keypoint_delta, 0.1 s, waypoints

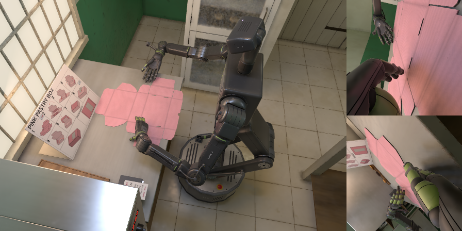R -97 1180 1169, -17 -51 -85, -34 83 -43, 28, tips 56 104 74, 27 141 100, 5 153 103, -17 142 101, -40 123 85. L -152 1268 759, -55 76 35, -35 17 -92, 96, tips 10 13 122, 21 -106 124, 4 -106 125, -13 -107 122, -28 -104 102. Base. Camera 2075, 4 83 56, 100 -4 0

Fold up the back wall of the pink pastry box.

R521499497503496500501504497t500500500i500503496m500500500r499503496l500500500 L526501494503503501503500501t510498501 B500500500
